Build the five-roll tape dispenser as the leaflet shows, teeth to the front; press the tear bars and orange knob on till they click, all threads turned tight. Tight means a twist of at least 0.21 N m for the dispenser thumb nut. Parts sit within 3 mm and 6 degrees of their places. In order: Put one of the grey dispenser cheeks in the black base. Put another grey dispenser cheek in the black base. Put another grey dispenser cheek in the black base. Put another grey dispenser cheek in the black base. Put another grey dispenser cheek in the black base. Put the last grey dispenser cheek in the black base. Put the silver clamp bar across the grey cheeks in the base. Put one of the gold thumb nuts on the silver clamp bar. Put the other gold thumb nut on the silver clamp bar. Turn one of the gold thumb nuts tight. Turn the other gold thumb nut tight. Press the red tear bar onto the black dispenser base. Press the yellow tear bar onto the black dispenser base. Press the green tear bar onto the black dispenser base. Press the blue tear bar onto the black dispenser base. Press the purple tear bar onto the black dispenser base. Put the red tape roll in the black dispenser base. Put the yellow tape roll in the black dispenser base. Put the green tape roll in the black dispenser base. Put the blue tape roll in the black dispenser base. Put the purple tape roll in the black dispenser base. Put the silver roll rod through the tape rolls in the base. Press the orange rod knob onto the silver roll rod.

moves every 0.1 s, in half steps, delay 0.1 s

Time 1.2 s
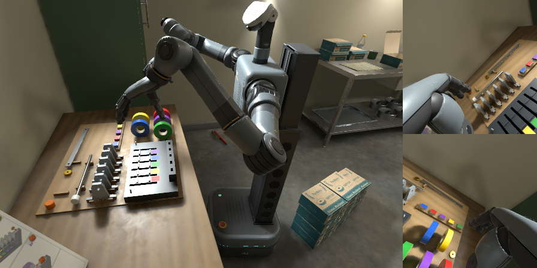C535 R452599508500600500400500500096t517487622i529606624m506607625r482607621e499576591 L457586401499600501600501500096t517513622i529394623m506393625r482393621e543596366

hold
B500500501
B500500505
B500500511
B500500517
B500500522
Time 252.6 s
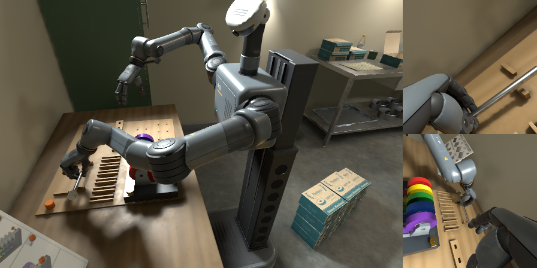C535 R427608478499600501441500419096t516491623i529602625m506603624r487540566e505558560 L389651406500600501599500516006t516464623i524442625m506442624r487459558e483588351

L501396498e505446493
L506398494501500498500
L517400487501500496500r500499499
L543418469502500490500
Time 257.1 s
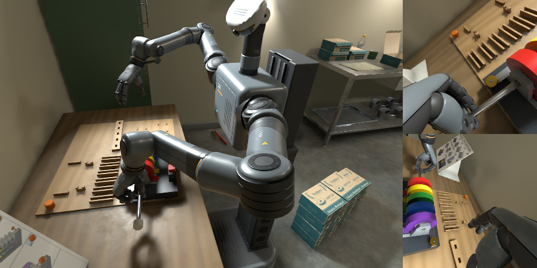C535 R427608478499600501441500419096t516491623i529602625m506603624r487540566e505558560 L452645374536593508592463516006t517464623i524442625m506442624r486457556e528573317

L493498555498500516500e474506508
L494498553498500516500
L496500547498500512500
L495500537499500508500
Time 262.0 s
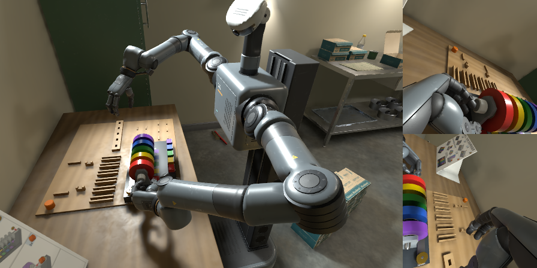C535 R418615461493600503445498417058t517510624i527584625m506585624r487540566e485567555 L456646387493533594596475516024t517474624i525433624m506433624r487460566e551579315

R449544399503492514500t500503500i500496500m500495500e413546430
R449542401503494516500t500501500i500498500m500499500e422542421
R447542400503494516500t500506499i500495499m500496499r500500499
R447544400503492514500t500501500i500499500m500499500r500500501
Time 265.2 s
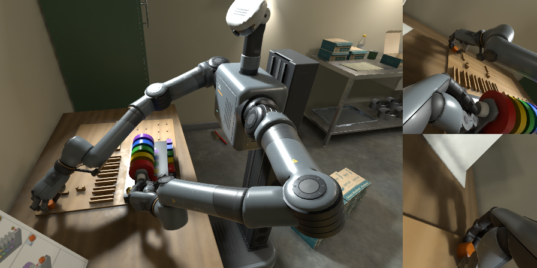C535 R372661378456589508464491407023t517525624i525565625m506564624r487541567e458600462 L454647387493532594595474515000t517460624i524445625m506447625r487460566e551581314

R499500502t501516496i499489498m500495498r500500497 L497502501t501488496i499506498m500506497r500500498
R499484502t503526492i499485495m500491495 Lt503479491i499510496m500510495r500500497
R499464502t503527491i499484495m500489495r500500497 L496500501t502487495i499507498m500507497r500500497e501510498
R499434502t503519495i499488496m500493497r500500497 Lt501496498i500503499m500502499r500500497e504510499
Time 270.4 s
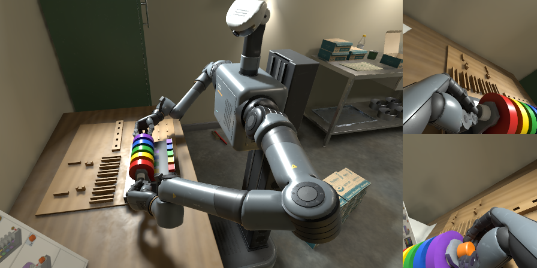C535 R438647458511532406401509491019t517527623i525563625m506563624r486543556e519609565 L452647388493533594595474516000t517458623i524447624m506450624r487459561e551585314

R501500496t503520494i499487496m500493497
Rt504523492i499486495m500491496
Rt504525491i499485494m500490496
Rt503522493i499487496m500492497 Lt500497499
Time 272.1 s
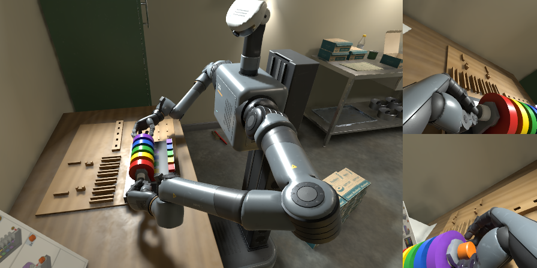C535 R438647458511533406401509491035t517520623i526573625m506572624r487540566e519609565 L452647388493532594595474516000t516459623i524447624m506450624r487459561e551585314

R496500524r500500501
R497500526
R497500526
R498500518
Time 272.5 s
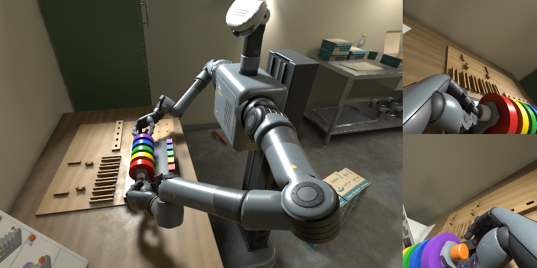C535 R437647462511533406401509491036t517520623i526573625m506573625r487540567e520605566 L451647388493532594595474516000t516459623i524448624m506450624r487459561e551585314

hold
R499500502
hold
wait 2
R499500502501498496500t500504500i500496500m500495500 L499500502
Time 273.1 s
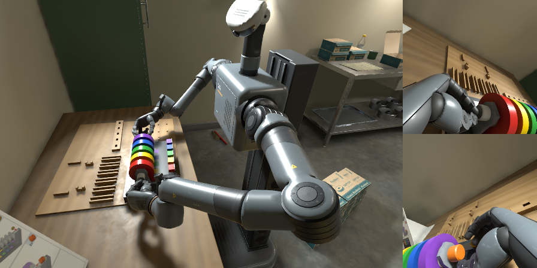C535 R437647464511532406401509491036t517520623i526573625m506573625r487540567e520603567 L451647388493532594595474516000t516459623i524448624m506450624r487459561e551585314

R501500503502498494500t500505500i500495500m500494500 L500500500
R501502503503498492500i500495500m500494500
R503502503503496492500t500504500i500495500m500494500
R502500501502496494500t500503500i500495500m500494500
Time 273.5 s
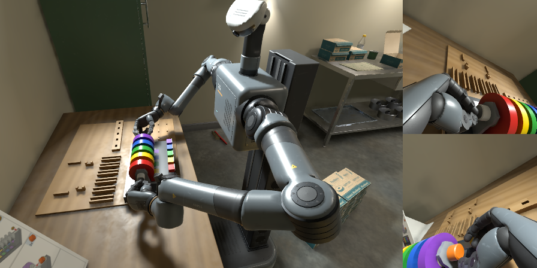C535 R438648464514533407401513490026t517525623i525567625m506567625r487540567e518600567 L451647388493532594595474516000t516459623i524447624m506450624r487459561e551585314

R502500501500498494500t500503500i500495500m500494500
R501502503501496492500t500504500i500495500m500494500
R501502503503496492500t500504500i500495500m500494500
R501500503503496492500t500504500i500495500m500494500
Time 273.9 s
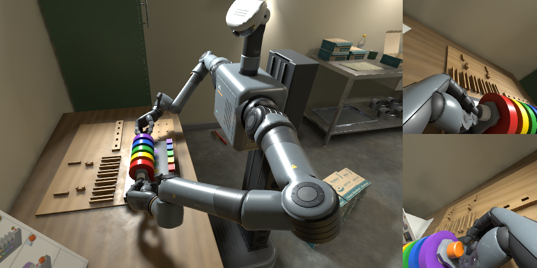C535 R438648465519534408403518487015t517529623i525561625m506559625r487540567e514594567 L452647388493532594595474516000t516459623i524447625m506450624r487459561e551585314

R503502503503498492500t500504500i500495500m500494499
R501500503503498492500t500504500i499495500m500494499
R502500501502496494500t500504500i499494500
R499500502501498496500t500504500m500498500
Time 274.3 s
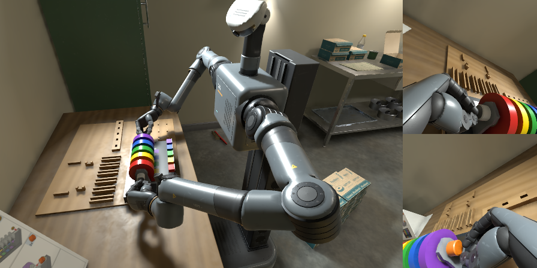C535 R439648465522534409404524485004t517534623i524555625m506552624r487540567e510589567 L452647388493532594595474516000t516459623i524447625m506450624r487459561e551585314

R499500502t500504500
R501500496t500505500
R503500492t500505500 Lt501496499
R502500488t500505500 L499500502
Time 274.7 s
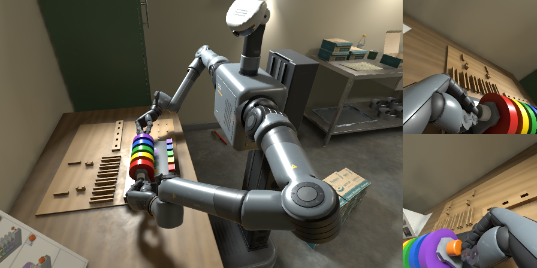C535 R439648464523534409404525485000t517538624i524552625m506551624r487540567e509587567 L452647388493532594595474516000t516459623i524447625m506450624r487459561e551585314

R503500486t500506498i500496499m500497499r500500499 L499500504
R501500485t502514494i499491496m500493496r500500497 L498498510
R502500482t501506497i500496498m500497498 L498498518t500497499
R504498476t501503499i500499500m500500499r500500497 L497500525
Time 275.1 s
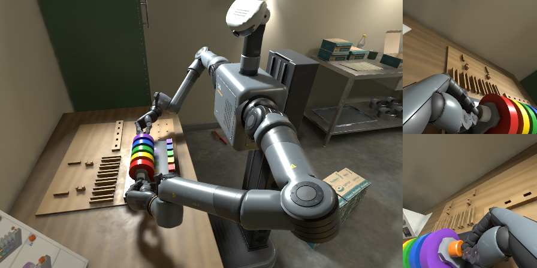C535 R438648463523535409404525486000t516540623i524549624m506549623r487540565e509589567 L451647388493533594595474516000t516459623i524449624m506450624r487459561e550585314

R507498469t501503499i500501501m500501501r500500497 L497500531
R510498467i500503501 L500498536i500496501
R512496466r500501498 L503498539t501495498
Rt502507498i501507502 Li501492503
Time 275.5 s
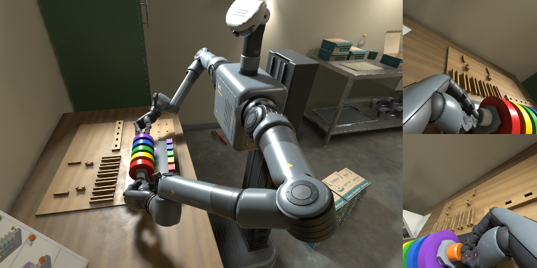C535 R437649462522535409404526487000t514535624i523543621m506550624r487540562e508590566 L449647389492533594595474518000t514462624i523455620m506450624r487459561e548585314

Rt503512497i501506503m500498499r500501500 Lt503489497i501493504m500502499
R516492478t505521493i500503502m500493497 L514496526t505479493i500497503m500507497
R517492489t506530488i500499500m500490494r500501498 L515496516t506470488i500501501m500510494r500500499
R514492497 L516496508i500502500m500510494r500499497
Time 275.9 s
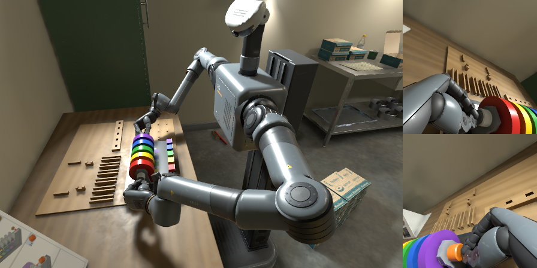C535 R438649462523534409404526486000t513538623i523543621m506547623r487542561e508589566 L449647389492533594595474517000t513460623i523455621m506451624r487459561e549586314

R510494502i500496498r500501497 L515498501
R508496503t507526489r500501497 L511498500t506474489i500505498r500499497
R504500501
hold
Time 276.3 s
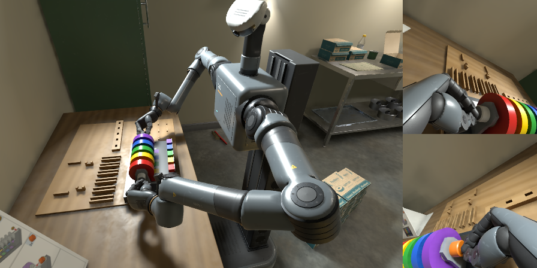C535 R439648462523534409404525485000t513540623i523545622m506548623r486543557e509589567 L451647389493532594595474516000t514458623i523453622m506450624r487458557e551586314

Rt506525489
Rt505521491i500495498m500492495r500500499
Rt504514495i500499500m500496498r500501498 Lt505482492i500502499m500507496r500499498
Rt503505498i500504502m500500499r500501498 Lt505490496i500498501m500503498
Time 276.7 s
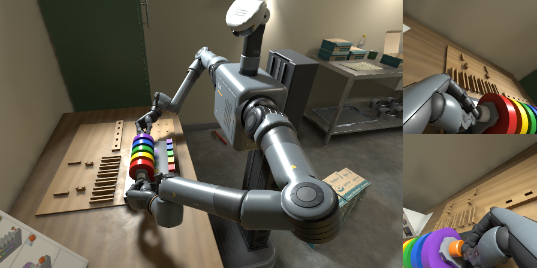C535 R439648462523534409404525485000t513540623i523545622m506549623r486543556e509589567 L451647389493532594595474515000t514458623i524453622m506450624r486457557e551586314

Rt503502499i500505502m500502501r500500499 Lt504498499i500494502m500499500r500499498
Rt502502499i500505502r500499502 Lr500500501
R500500500r500498504 Lt503497499r500501503
Rr500498505e494488500 Lr500502504
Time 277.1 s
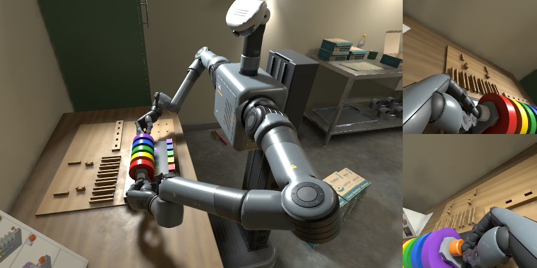C535 R439648462523534409404525485000t514539623i524548623m506551624r486543556e509589567 L451647388493532594595474516000t515460623i524451622m506449624r486457556e551586314

Rm500499500 Lm500501500r500502504
Rr500500502e488480498 Li500496502r500501503e498500499
Re487476495 Lt502497499
Rm500499499r500500501e487478495
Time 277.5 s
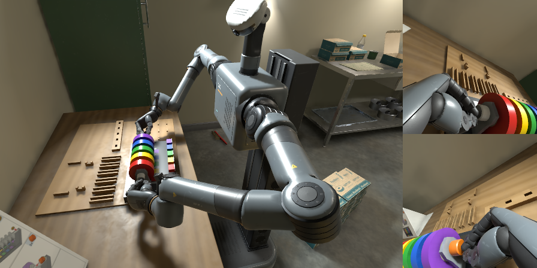C535 R439648463523534409404525485000t514539623i524549624m506551625r487541560e507586566 L451647388493533594595474516000t515460623i524450623m506449625r487459560e551586314

Re487478495 Lm500502499
R501500498e485476495
Re485476495
Re482478491
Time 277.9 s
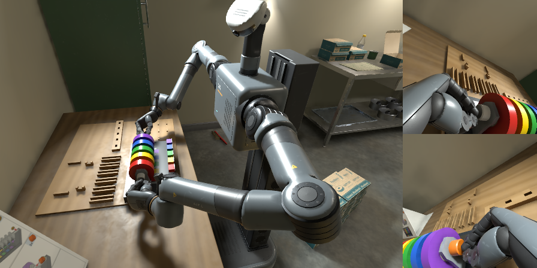C535 R439648463523534409404525485000t514539623i524549624m506551624r487541561e504580565 L451647388493533594595474516000t515460623i524449624m506449624r487459561e551586314

hold
Re488486493
Re484480492
hold
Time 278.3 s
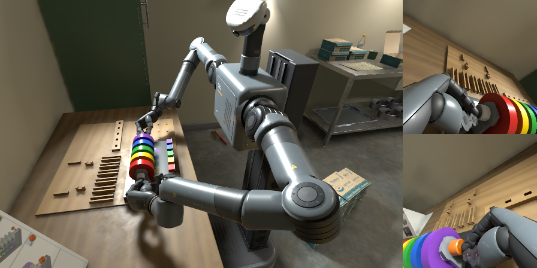C535 R439648463523534409404525485000t514539623i524549624m506551624r487541561e501576564 L451647388493533594595474516000t515460623i524449624m506449624r487459561e551586314

R501500498500498500500i500502500m500499500e488486493
Rt502503499e488486493
hold
Re491488495
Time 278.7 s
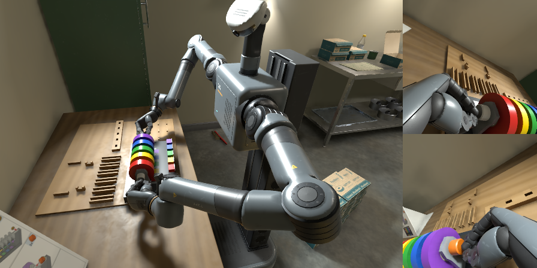C535 R439648463523534409404525485000t515539623i524550623m506551624r487541561e499573562 L451647388493533594595474516000t516460623i524449624m506449624r487459561e551586314

hold
Re489486494
hold
Lt501496499
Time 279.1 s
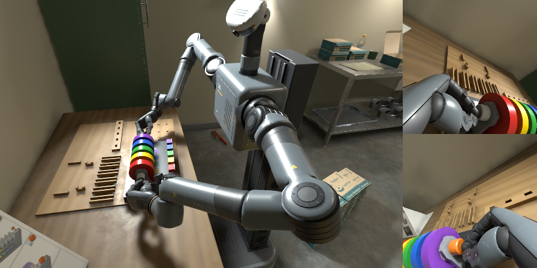C535 R439648463523534409404525485000t515539623i524550623m506551624r487541561e497571561 L451647388493533594595474516000t516460623i524449624m506449624r487459561e551586314

Ri500500501
hold
hold
R498498510 L501500492
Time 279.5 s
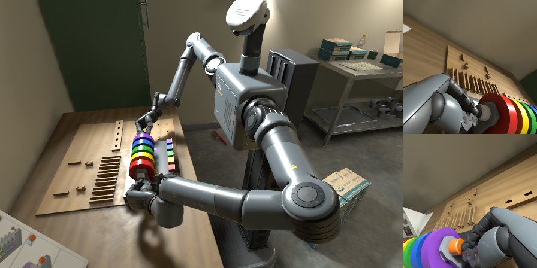C535 R439648463523534409404525485000t515539623i524549624m506551624r487541561e497570561 L451647388493533594595474516000t515460623i524449624m506449624r487459561e551586314

R496494522504498499500t501499500i500505501m500503500r500500501 L504496478498502499500t501501499i501494501m500497500r500500501
R495478530512498502500t501487501i502517502m500516501r500499503 L506482466492502499500t501514501i501484502m500485502r500501504
R495460530518494504500t501477501i502524502m500524501r500499505 L505466462484504498500t500526501i502475501m500476501r500501505
R494452528520494503500t501477501i502522500m500525500r500499505 L506458466480506497500t500525501i502477500m500475500r500501505
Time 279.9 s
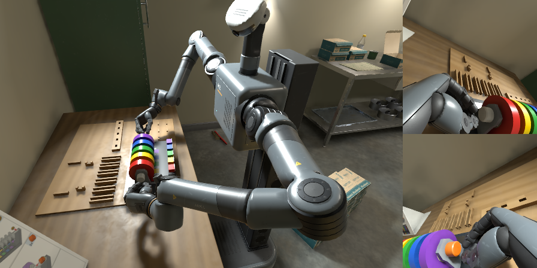C535 R438645467524540411404525485010t516533623i525560626m506560625r487541563e500568562 L452645383495536593595474516011t516466623i525438626m506441625r487459563e553583314

R494454523522494504500t501485500i502516499r500500503 L504454472478506496500
R494454521522494504500 L503452475476506496500
R496454522522492504500 L501448475474508495500
R499458521520492503500i500501499 L502452477476508496500t501500500i500501500
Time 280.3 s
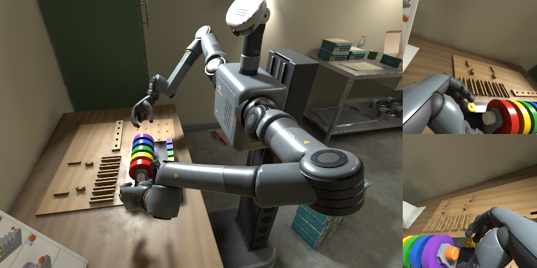C535 R437635473527555421404524485049t517514624i527580625m506580625r487540567e509562562 L453635376500552585595474516050t516487624i527419625m506420625r487460567e555569316

R499470515516494502500 L502466484484504498500
R497482508511496500500 L501480492490502498500
L499492496
R500498500500500500500
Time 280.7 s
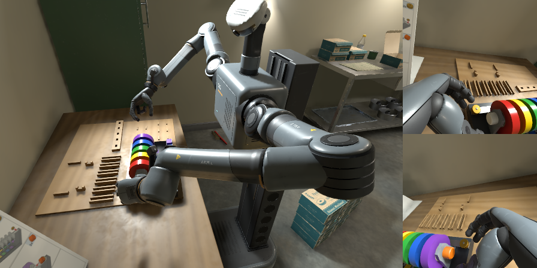C535 R437629476529563428404525484050t517513624i527580624m506580625r487540567e512558562 L454629373504562578595474516050t517487624i527420625m506420625r487460567e558562319

L500500500
hold
R500500500
hold
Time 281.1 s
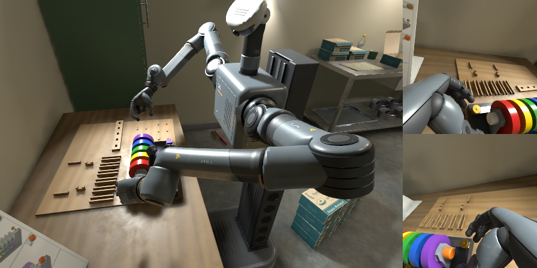C535 R437629476528563428404525484050t517513624i527580624m506580625r487540567e513558561 L454629373504562579595474516050t517487624i527420625m506420625r487460567e558562319

hold
hold
hold
hold
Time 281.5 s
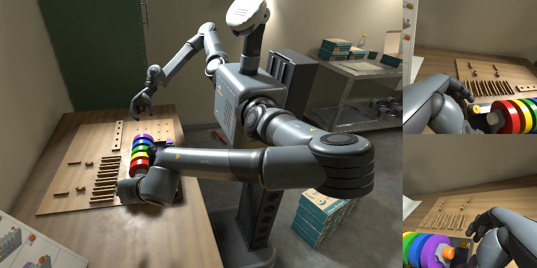C535 R437629476528563428404525484050t517513624i527580624m506580625r487540567e512558561 L454629373504562579595474516050t517487624i527420625m506420625r487460567e558562319

hold
hold
hold
hold
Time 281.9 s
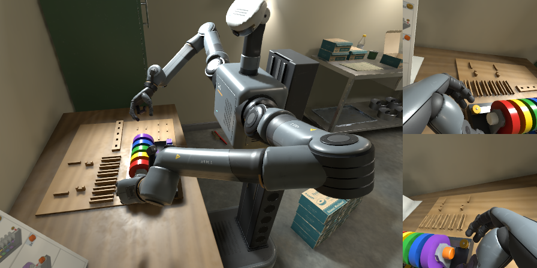C535 R437629476528563428404525484050t517513624i527580624m506580625r487540567e512558561 L454629373504562579595474516050t517487624i527420625m506420625r487460567e558562319

done
